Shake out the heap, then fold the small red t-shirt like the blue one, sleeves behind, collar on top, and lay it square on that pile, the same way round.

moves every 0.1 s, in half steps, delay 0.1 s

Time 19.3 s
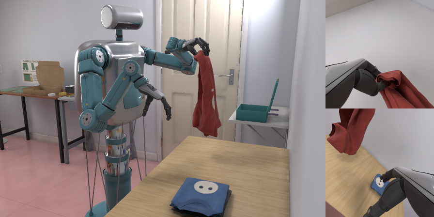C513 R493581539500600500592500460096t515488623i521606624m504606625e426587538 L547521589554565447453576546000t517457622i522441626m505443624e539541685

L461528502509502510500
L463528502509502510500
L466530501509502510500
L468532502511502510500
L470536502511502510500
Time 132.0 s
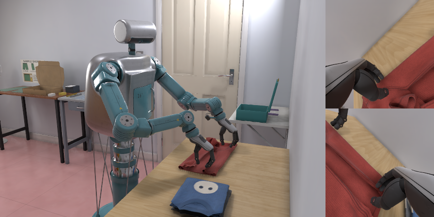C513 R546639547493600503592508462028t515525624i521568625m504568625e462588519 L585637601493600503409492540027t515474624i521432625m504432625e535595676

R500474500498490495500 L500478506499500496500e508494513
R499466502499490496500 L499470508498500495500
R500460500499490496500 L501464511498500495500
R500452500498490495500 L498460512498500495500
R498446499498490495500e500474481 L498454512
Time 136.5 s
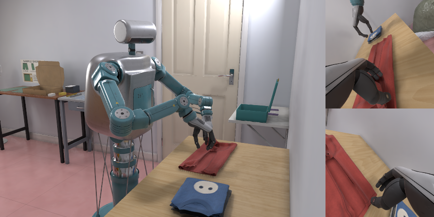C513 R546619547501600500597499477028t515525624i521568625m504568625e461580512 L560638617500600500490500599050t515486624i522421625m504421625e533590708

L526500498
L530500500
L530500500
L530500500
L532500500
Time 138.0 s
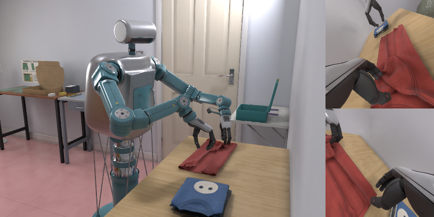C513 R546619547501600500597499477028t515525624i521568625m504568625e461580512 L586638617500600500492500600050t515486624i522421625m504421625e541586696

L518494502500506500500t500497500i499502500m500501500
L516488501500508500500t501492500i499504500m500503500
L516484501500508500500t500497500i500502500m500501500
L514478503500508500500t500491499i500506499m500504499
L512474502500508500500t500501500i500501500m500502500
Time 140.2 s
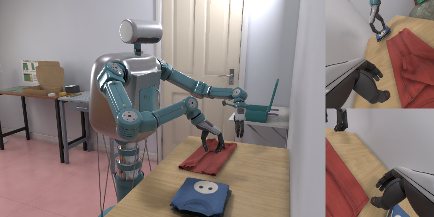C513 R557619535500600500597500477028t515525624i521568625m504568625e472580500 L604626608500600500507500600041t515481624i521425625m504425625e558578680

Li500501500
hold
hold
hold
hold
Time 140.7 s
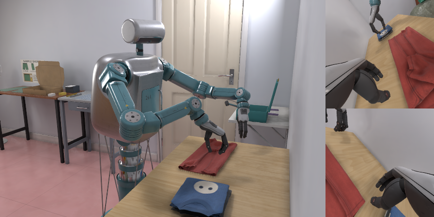C513 R557619535501600500597499477028t515525624i521568625m504568625e472580500 L604625607500600499507501600040t515481624i521426625m504425625e558578680

hold
R497496514500494500500m500501500 L499500502
R496494530500488500500t500499500i500501500 L499498504500502500500
R496490543500484500500m500501500 L497498508500504500500
R495490545500484500500t500498500i500501500m500501500 L497498508500504500500
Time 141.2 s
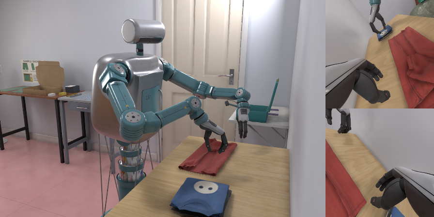C513 R557618539501600500598499482029t515525624i521569625m504569625e473580501 L604625607500600499508501600040t515481624i521426625m504425625e558578681

R496490549500482500500i500501500m500501500 L497498508500504500500
R496490556500480500500i500502500m500502500 L497496508
R496490560500478500500 L497496509500504500500
R496490562500476500500t500498500m500502500 L497496509500504500500i500499500
R497492564499474502500i500501500m500501500 L497498509500504500500
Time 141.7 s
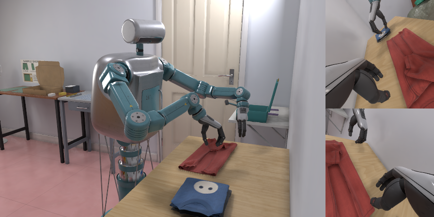C513 R556615553501600500600499500033t515524624i521571626m504571625e478581504 L603624610500600499511501599040t515481624i521426625m504425625e558578683

R498492567500474500500i500501500m500501500 L494498511500506500500
R499492570500474500500i500501500m500501500 L496496511500506500500
R499494571502474501500t501498500i500502500m500502500e535496522 L496496511500504500500
R501496572502472501500 L496496511500504500500
R504496573500472500500t500498500i500502500m500502500 L496496511502506501500
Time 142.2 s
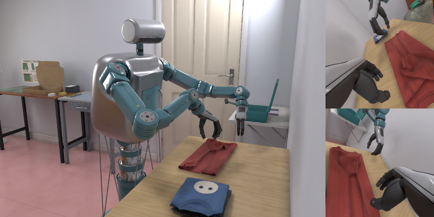C513 R555613571500600500597500523037t515521624i521573626m504573625e487581510 L602623612500600499515501599041t515481624i521425625m504425625e558578685

R506496576500472500500 L496496511500506500500
R506496576500470500500t500498500i500502500m500502500 L496496511500506500500
R508498575500470500500m500501500 L494496513500506500500
R511498573500472500500 L496494511500506500500
R511500573502474501500 L496496511
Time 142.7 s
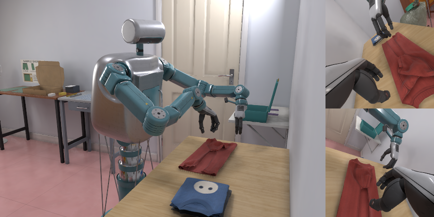C513 R556613590500600499588500548042t515519624i521575626m504575625e497581521 L601622615500600500521500598041t515481624i521425625m504425625e558577687

R511502572502476501500 L496496511500504500500
R511504572500476500500 L496496511500506500500
R514506570500478500500 L496496511500506500500
R515506568501478498500 L496496511500506500500
R515508567501480498500 L496496511m500499500
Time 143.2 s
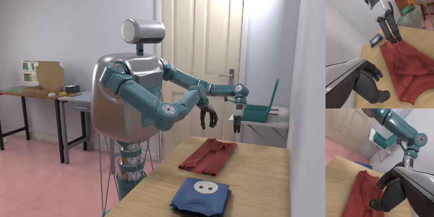C513 R560614609500600500575501566042t515519624i521575626m504575625e505580534 L600621618500600500525500597041t515481624i521425625m504425625e557577689

R514510564500480500500 L497496509502504501500
R515510560500480500500e527478543 L497498509502504501500
R515510556502482501500e527466537 L497498508500504500500
R515510554503484499500e526464536 L497498508500504500500
R514510551501484498500e522468539 L496496507500504500500
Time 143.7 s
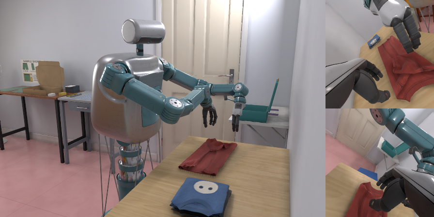C513 R563616625499600500563500578042t515519624i521575626m504575625e512574546 L599620621500600500529500596041t515481624i521425625m504425625e557576690

R512512544500484500500e521470539 L497498508500504500500
R512510538500486500500e517472537 L497498508
R512508534500490500500e511482536 L498498506500502500500
R507504522
R501502509502498501500
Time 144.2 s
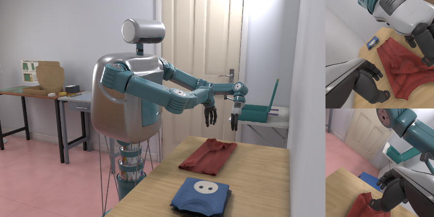C513 R566619636500600499553501585042t515519624i521575626m504575625e516568555 L598620623500600500532500595041t515481624i521425625m504425625e557576691

hold
hold
hold
R501506498e497516501 L500506500
R501520498e492550506 L500520500e496534492
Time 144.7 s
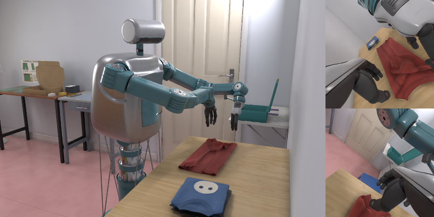C513 R567619636500600500552500585042t515519624i521575626m504575625e515569555 L598620623500600500532500595041t515481624i521425625m504425625e557576691

R502538501e488580511 L500538500499500502500e496562488
R502548501e489592513 L500550500e496572488
R502548501e492588512 L500550500e499568491
R500540500e494578511 L500540500e501562496
R497524501e497564509 L500524500e503550497
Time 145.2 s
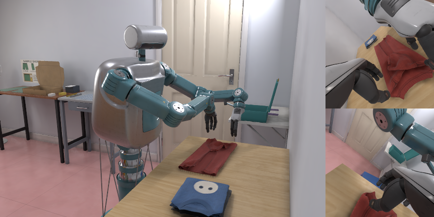C513 R567630636499600500552500585042t515519624i521575626m504575625e513591558 L598631623499600500532500595041t515481624i521425625m504425625e556593689

R500508500e495538509 L500506500e501526496
Re496512507
hold
hold
R500502500
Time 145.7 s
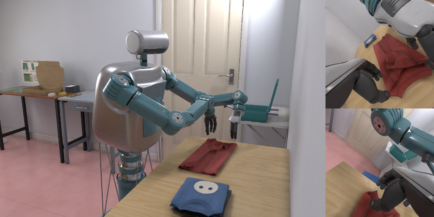C513 R567631636500600500552500585042t515519624i521575626m504575625e512595559 L598632623500600500532500595041t515481624i521425625m504425625e556596689

hold
R498504499 L500504500501502498500
R500510500e501496496 L500510500
R499518502500498500500e504494495 L500516500500502500500
R499520502e504494493 L500518500500502500500
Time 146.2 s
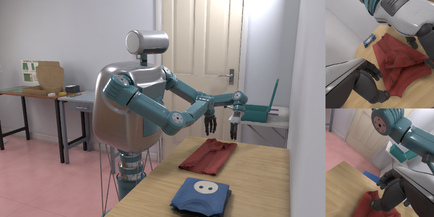C513 R567633636500600500552500585042t515519624i521575626m504575625e512595559 L598633623500600500533500595041t515481624i521425625m504425625e556597689

R500522500e502498494 L502520501500502500500
R500522500501498498500e501498496 L502520501500504500500
R499524502e501498498 L502522501
R499524502500498500500e503496499 L502522501500502500500
R499522502e504496499 L502522501500502500500
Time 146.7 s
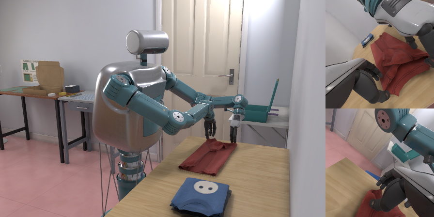C513 R566639637500600500551500586042t515519624i521575626m504575625e513594558 L598639623500600500535500594041t515481624i521425625m504425625e555598687

R499520502500498500500e503496499 L500520500501504498500
R499518502e503496499 L500518500
R499516502e503496499 L500514500500502500500
R500510500 L500510500
hold
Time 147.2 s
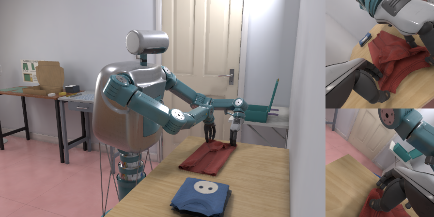C513 R566643637500600500550500587042t515519624i521575626m504575625e513593557 L599643623500600500537500593041t515481624i521425625m504425625e555599686

R500500500
hold
hold
R500502500
R500504500 L500504500
R500506500 L502506501
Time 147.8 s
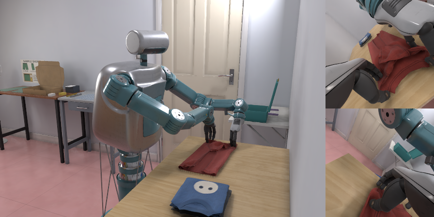C513 R566644637500600500550500587042t515519624i521575626m504575625e513593558 L599644623500600500537500593041t515481624i521425625m504425625e555599686

R500506500 L500506500
R500506500 L500506500
R500508500
Rt500502500i500498500m500499500
R501506498t501510499i499493499m500497499 Lt500493500i500504500m500502500
Rt502518497i499488498m500494499 Lt500500501i501500500m500500501
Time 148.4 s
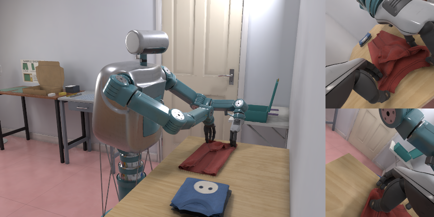C513 R566644637500600500550500587040t514519624i521573625m504574625e513593558 L599644623500600499537500593039t515480624i521426625m504425625e555599686

Rt502521495i499487497m500493498 L502506501t500492499i500506499m500503499
Rt502522494i500487497m500492498 Lt500501500i500501500m500501500
Rt501512497i500492498m500493499 Lt500497499i500501500
Rt500501501i500499500m500496500 L499506502t501490498i500506499m500503500
R500504500t500495503i500501501m500499501 Lt501481496i499511498m500506499
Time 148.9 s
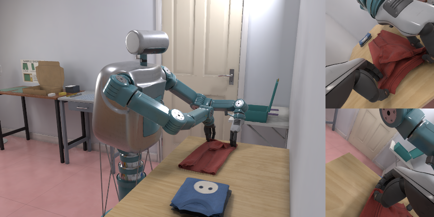C513 R566645637500600500550500587007t516540620i521560623m504565623e513594558 L599644622500600499537501593031t516474623i521429625m504427625e555599686

R500506500t499494503i500502502 Lt500503501i500499501m500500501
Rt499494502 Lt499505502i500498501m500500501
R501506498t500493502m500499501 Lt500501500i500501500m500501500
Rt500493502 Lt500494499
Ri500501500 Lt500494499m500502500
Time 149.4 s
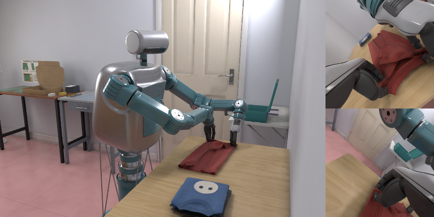C513 R566645637500600500550499587011t516537622i521562625m504564625e513594558 L599644623500600499537500593020t516468623i521434624m504431624e555599686

Rt499492502i500503500m500501500 Lt500499500i500501500
Rt499490502i501505500m500503500 L502506501t500502501
Rt499489502i501505500m500504500 Lt500503501i500499501
R501506496t500489503m500504501 Lt500503501
Rt500489503 L501508503m500500501
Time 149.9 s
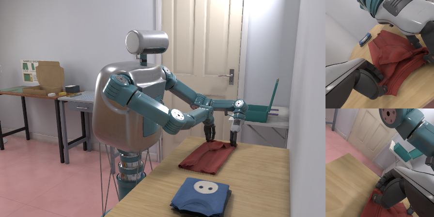C513 R566644637500600500550499587021t515532623i521568625m504568625e513594558 L599644622500600499537501593020t516468624i521435625m504432624e555599686

Rt500495501m501500500 Lt500499500i500501500m500501501
Rt500504499i499497499m500497499 L501506503t500496499i500503500m500502500
Rt501511498i499493499m500495499
R501506498t501516496i499490498m500494498 Lt500498500i500501500
Rt502521492i500487496m500493497 Lt500496499i500503499m500502500
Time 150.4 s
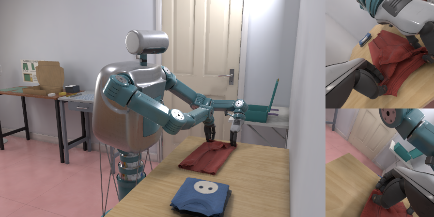C513 R566644637500600500550500587011t516538622i521562624m504564624e513594558 L599644622500600499537501593016t516466623i521436625m504434624e555599686

Rt502518493i500488496m500493498 Lt501490497i500507498m500504499
R500504500t501511496i500492498m500495499 Lt501488496i500509498m500505499
R500504500t501508498i499494499m500497500 Lt501491497i500507498
Rt500505499i499495499 Lt500498499i500503499
R500506500t500501500i500497499m500499500 Lt500502501i500500501m500500501
Rt500499501i500499500m500500501 L500506500t499504502i500499501m500499501
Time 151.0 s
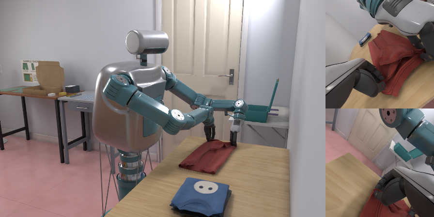C513 R566645637500600500550500587004t516542622i521560624m504560624e513594558 L599644622500600500537500593003t516459622i521442624m504439624e555599686

Rt500497501i500500501 Lt499505502i500498501m500498501
Rt500496502i500501501m500501501 L499508502t499504502m500499501
Rt500495502 Lt500504501
Lt500500501i500499501
Rt500494502 Lt500499500
Rt500493502 L502506501t501494498i500502500m500501500
R501506496t500500501i500497499m500499500 Lt501486495i500507498m500504499
Rt501507498i500492498m500496499 Lt502484494i499509497m500505499
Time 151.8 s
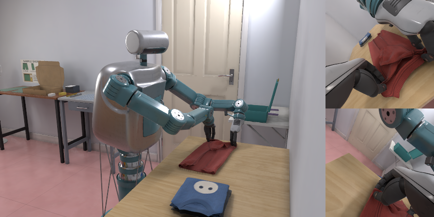C513 R566644637501600500550499587007t515540622i521561625m504561625e513594558 L599644622500600499537500593004t516460622i521443624m504439624e555599686

Rt502514495i500488496m500494498 Lt501488495
Rt502519491i499485494m501492496 Lt502482492i499513495m500505498
Rt502522489i499484493m501492496 Lt503479490i499515494m500506498
Ri499483493
Lt503478489i500516493
Lm501505498
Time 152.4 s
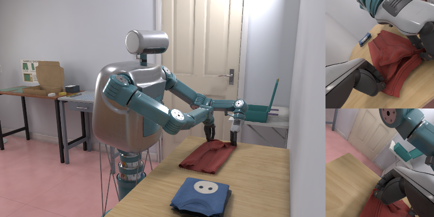C513 R566645637500600500550500587001t516542622i521559625m505558624e513594558 L599644622500600500537500593000t515457622i520443624m504444623e555599686

Rm500492497 Li500517493
R500506500t502522489
Lm500505498
hold
Lt502477489
Lm500505498
hold
Lm500506498
Li497517493
R499498496500498500500 L496498499502500501500
R496486492e508488484 L494488494504500501500
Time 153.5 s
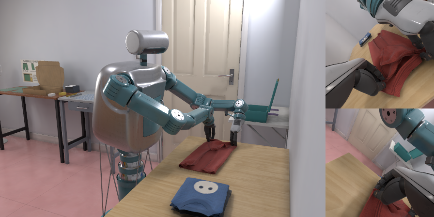C513 R566644637500600500549500587001t516542622i522559625m504558624e513594557 L599644622500600500537500593000t516457622i520443625m504446623e555599686

R494478487e513478475 L494478487i500518493
R492472487e514472471 L493472485t503476489
R492472487503500499500e513470468 L493472485501500498500i499518492
R493472485e509476469 L493472485m500506497
R491472482e504484470 L491472482502500501500t504476488i497517492
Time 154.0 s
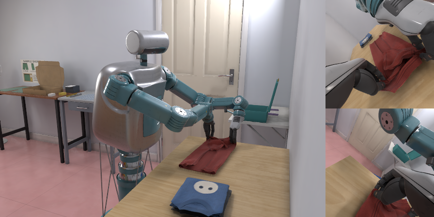C513 R564638633501600501549498587001t516542622i522559625m504558624e516587550 L597637619501600502537498593000t514456622i520444625m504445624e556598685

R490472480502500501500 L490472480502500501500
R488470479503500499500 L489470477
R489470477503500499500e492502468 L487470476503500499500
R487470476503500499500e490504469 L485472476i496516493m501507497
R486472474504500499500 L486472474
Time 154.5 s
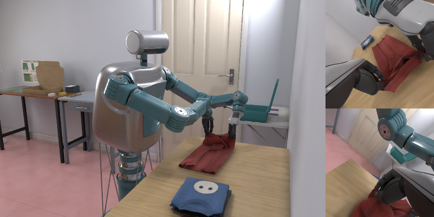C513 R561630628502600503549496587001t516542622i522559625m504558624e515587542 L594630613501600504537496593000t515456622i523446624m503445624e558596682

R486470472504500499500 L484470471502500501500
R484472471503500499500 L483472469503500499500
R483472469503500497500 L484472467503500499500i498517492
R482472466503498497500i498482493 L483474469503500499500
R483474464504500499500 L480474466
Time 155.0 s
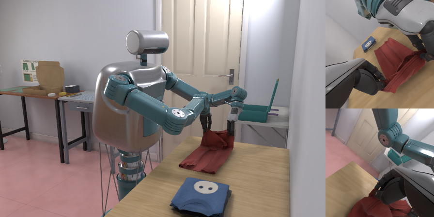C513 R557622620505600507549492587001t516542622i521559625m504557624e512586532 L590622605502600506537494593000t515456622i524446624m504445624e560594677

R483474464504500499500 L481474464503500499500
R481478464504500499500t503523489 L479478461
R479478461505500498500m500492497 L480478459503500499500i495515493
R478480461505500498500 L478482459503500499500
R478482459505500498500 L478482459503500499500
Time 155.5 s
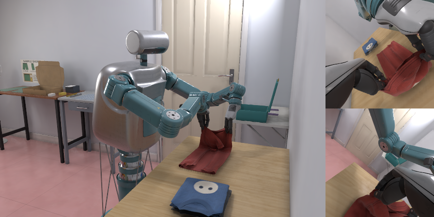C513 R552616610507599511549487586001t515542622i519559625m504557624e507585520 L585616595503600508537492593000t514456622i522446625m504445624e562592669

R478486459i501481492 L476486458503500499500i498517492
R479488457503500497500t503524489 L477488456503500499500
R477490456505500498500 L477490456503500499500
R477492456505500498500 L475492455504500499500
R477496456505500498500m501492496 L475494455
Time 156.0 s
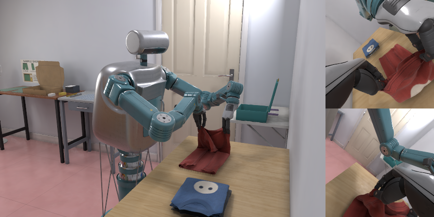C513 R547613599509598515548482586000t516542623i522558625m504557625e498585509 L578613584504599511537488592000t513456622i521445625m503445624e563591659

R477498456505500498500t502524488 L477498456503500499500
R477500456505498498500 L477502456503500497500
R479502457505498498500e454492461 L477504456e499486466
R478506459505500498500 L477506456503500499500e503480472
R478508459505500498500 L476508458503500499500e500482468
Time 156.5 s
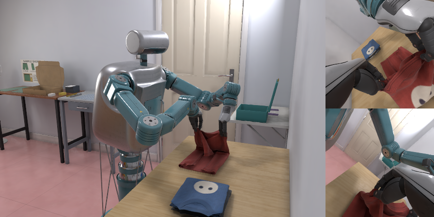C513 R541613588512597520547477585000t517542623i522558625m504557625e485584499 L572614572505599514537485592000t513455622i521445625m503445624e562588650

R478512459505500498500 L478512461503500499500
R478514459505500498500 L478512461503500499500
R479516461505500498500 L479516461503500499500
R481516462505500498500 L481518462503500499500
R483518464505500498500 L481520464503500499500
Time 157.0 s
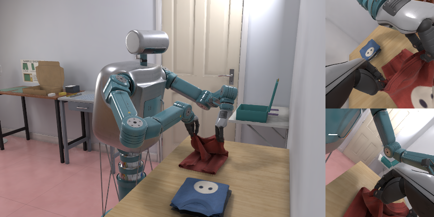C513 R536617577514596525547471584000t517543623i522559625m504557625e471584492 L567617562506598517536482591000t513455622i521445625m503445624e560586641

R482520466505500498500 L480520466503500499500
R482522466505500498500 L481522468503500499500
R483524469 L483524469503500499500
R484526471504500499500 L484524471503500499500e490492473
R486526472505500498500 L484524471503500497500e495486477
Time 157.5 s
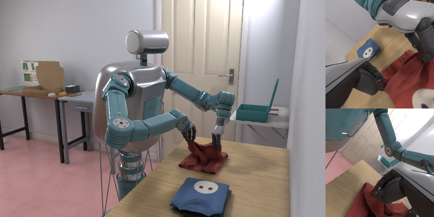C513 R531622569516594529546467582000t517543623i522559625m504557625e460583489 L562623554507598520536479591000t513455622i521445625m503445624e556586633

R486526472505500498500 L486524474e499482478
R486526474505500498500 L485526476503500499500e496484480
R489524477 L488526479e495484479
R490526480503500497500 L488526479503500499500e493484478
R489526482503500497500 L491526482e495486479
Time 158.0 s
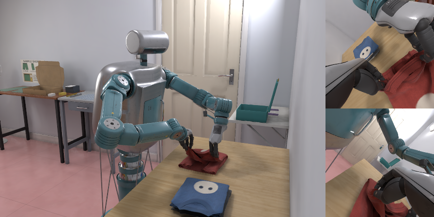C513 R528629563519593532545463581000t517543623i522559625m504557625e452583488 L559630548509597522536476590000t513455622i521445625m503445624e555581627

R489526482503500497500 L491526482503500499500e492486480
R491526482503500499500 L491524484e492490480
R493526485504500499500 L493524485e489494482
R494524487 L494526487503500499500e488498481
R493522489503500499500 L493524489e487498483
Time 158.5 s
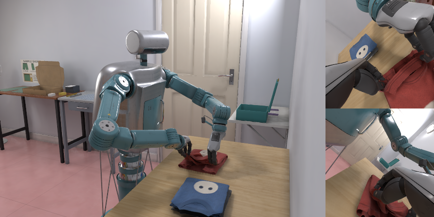C513 R526635559520591536545459580000t517543623i522559625m504557625e447585489 L557637544509597524536474590000t513455622i521445625m503445624e552579622

R496518492 L494516492
R499508497501500498500 L499506497
hold
hold
hold
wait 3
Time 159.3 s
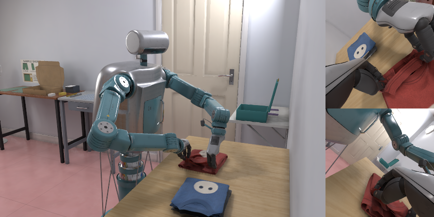C513 R526638558521591536544458579000t517543623i522559625m504557625e446586489 L556639543510596525536473590000t513455622i521445625m503445624e551579621

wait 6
R496500499 L499500497
R494502498502500501500 L499500496e499492496
R494502498 L499498496e500488494
R495502496 L501498496e501488496
R495500496 L501498496
R495500496t502522489i498482492 L499500496t505477489
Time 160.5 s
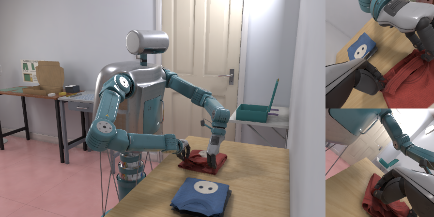C513 R524638557521591537545458579000t517543623i522559625m504557625e445586489 L556639542510596525536473590000t513455622i521445625m503445624e551577620

R497500497499500502500t501520491i498484493m500493497 L498500495497500501500t504483493i499513495m501505498
R497500497497500503500t501518492i498485494 L499500496t502497499i500504498m501501500
R499500497495500502500t501513495i499488496m500495498 L499498496497500501500t502507502i500498500m501498501
R499498497495500502500t500501499i499495498m500499499 L498498495497500501500t502510502i500497500m501497501
R499498497494500504500t499493502i499500500m500502501 L497500497496500501500t502511502i499496501m500495501
